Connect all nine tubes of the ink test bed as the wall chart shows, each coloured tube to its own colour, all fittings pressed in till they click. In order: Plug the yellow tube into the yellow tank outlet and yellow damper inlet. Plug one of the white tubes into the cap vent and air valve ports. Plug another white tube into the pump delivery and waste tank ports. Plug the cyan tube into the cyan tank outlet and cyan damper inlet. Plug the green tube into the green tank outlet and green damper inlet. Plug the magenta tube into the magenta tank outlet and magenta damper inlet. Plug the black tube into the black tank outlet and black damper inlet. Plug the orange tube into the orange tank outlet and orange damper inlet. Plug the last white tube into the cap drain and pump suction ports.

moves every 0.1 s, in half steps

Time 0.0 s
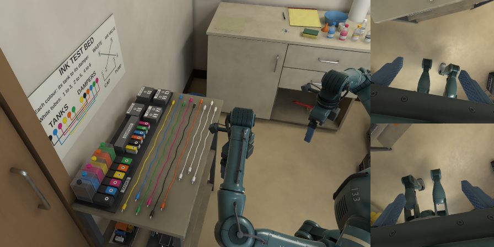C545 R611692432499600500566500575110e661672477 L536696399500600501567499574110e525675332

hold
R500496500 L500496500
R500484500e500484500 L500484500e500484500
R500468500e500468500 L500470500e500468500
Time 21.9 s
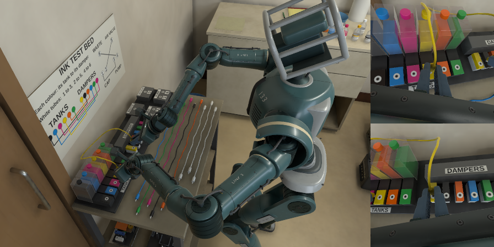C545 R439725454428569508511500599010e520658505 L429725420442569542559500581010e507668340

R501518494499500502500 L498512499
R501518494 L498514499
R501512498 L500512500
R500512500 L500512500
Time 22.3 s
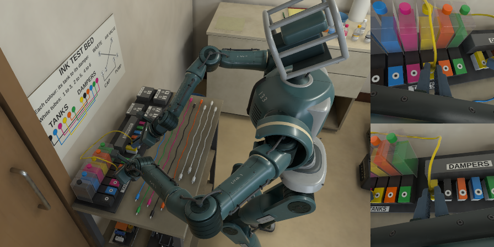C545 R439729453428569508511500599010e520661504 L429728419442569542559500581010e506669340

R500512500e497520501 L500512500
R500514500e499524506 L500514500
R500518500e498524503 L500518500
R500522500 L500522500
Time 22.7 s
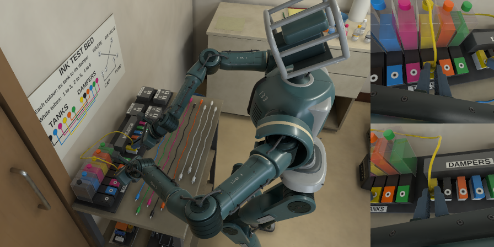C545 R439731453427568508511500599010e519665505 L429730419441569543559500581010e506670341

R500526500 L500526500
hold
hold
hold
R501508498 L501508498
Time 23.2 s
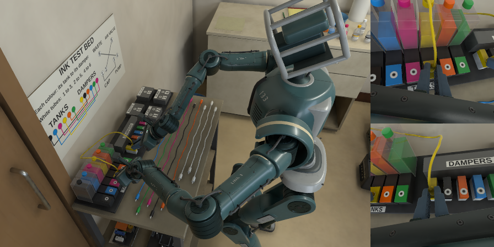C545 R439732453426567508511500599010e519666505 L428731420441568543559500581010e506670341

R501502498500500496514 L500500500498500496514
R503500499500500496509 L500498500498500496509
hold
R500498500500500500500
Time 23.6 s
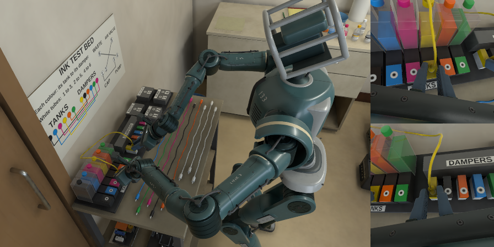C545 R439732453428569508511500599019e519665505 L428731420442570542559500581019e506670341

R500498500
R504496500 L503498499
R509490501 L505494496
R520484502499498497500 L509488492499502497500
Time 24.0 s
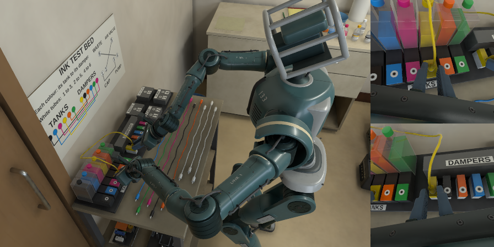C545 R440731453428569508511500599019e519664506 L429730419442570542559500581019e506669341

R529478505500494493500 L514486492496506495500
R539476516500486484500 L519482490490512490500
R548476525501480475506e513456558 L527478490485518482506
R553476533500476472500 L531476490482522478500
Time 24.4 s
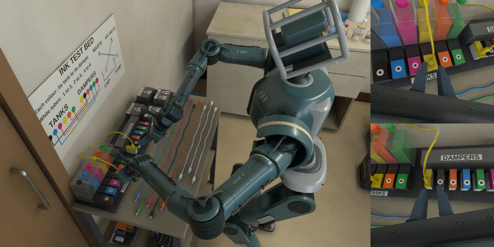C545 R447726455434575502503500600019e521657515 L432727417449575542564501577019e508666339

R557480537501474470500 L535480492481522477500
R554486543502474469500 L537482496480522479500
R553488544504476470500 L539484497479522481500e490476513
R552492546505476471500 L539486497478522483500
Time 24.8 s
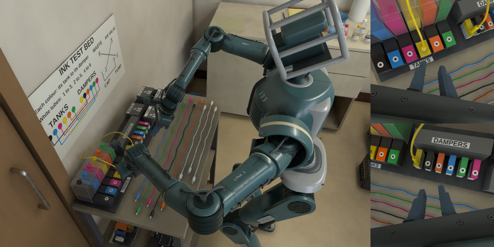C545 R460722465454588492482500598025e526652529 L442722416471589535577500563025e507661340

R551492548507476472500 L540488498478522483500
R552496551509476473500 L541492501477520484500
R552498551510474471500e518494533 L542494503477520484500
R550498550510474471500e516490525 L541496505474522485500
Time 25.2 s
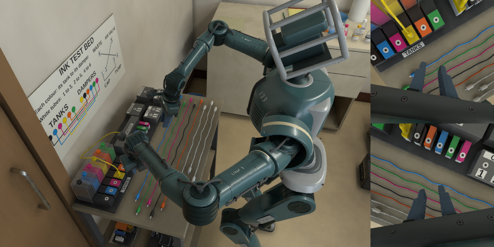C545 R472720475475596491464500593025e530651538 L451720416487597522587500550025e504658344

R549500551512476472500e516496525 L541498505474522485500
R549502551515476474500e513500521 L543500506475520488500
R547502550515476474500e510498515 L543500506474520489500
R546500552516476477500e509494512 L544502507474522489500
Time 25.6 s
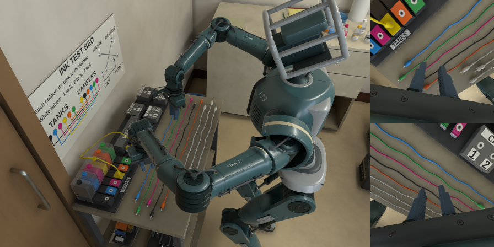C545 R483720486496600497447500585025e533650543 L460720417498600504594500535025e500654351

R548502553516476477500e509494512 L543504509474522489500
R549504551518476476500 L543504509474522492500
R548504553520476477500 L543504509473522494500
R547504550519476479500 L543506509472520496500
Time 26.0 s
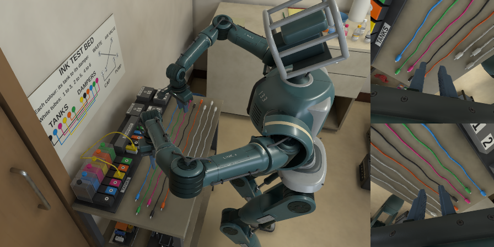C545 R493721498512599511432500573025e535649546 L470721419503599483598500519025e496652359

R549506551521476480500 L543506509472520496500
R549508551522476482500 L543508509472522496500
R549508551522476482500e507490504 L542512508471522497500
R547510550523476483500e504490500 L542516508470522499500e484494560
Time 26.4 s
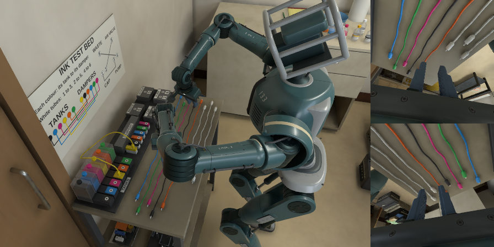C545 R504723509522593530420500559025e537648548 L479723420501593462600500502025e492650370

R547514550525476484500e503496502 L540518507472522500500e485496563
R545518549525474484500 L535522507474520501500e486504564
R544524544524474486500 L532528505473520503500
R534528533525476489500 L521528503473522503500
